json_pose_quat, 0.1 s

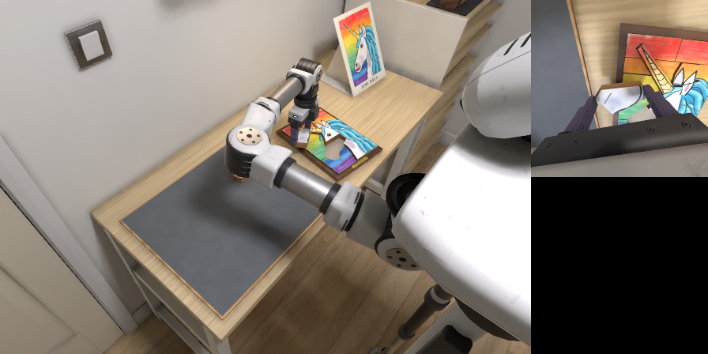R 696 -268 75, 1 0 -100, 18 -98 0, 82. Base. Camera 188 458 842, 45 -49 -74, -74 -67 0
{"arm": {"position": [0.696, -0.268, 0.075], "rotation": [0.002, -0.996, -0.089, -0.004], "gripper": 0.082}, "base": [0.000, 0.000, 0.000]}

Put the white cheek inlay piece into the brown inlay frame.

{"arm": {"position": [0.654, -0.315, 0.073], "rotation": [-0.001, -0.999, -0.032, 0.000], "gripper": 0.072}}
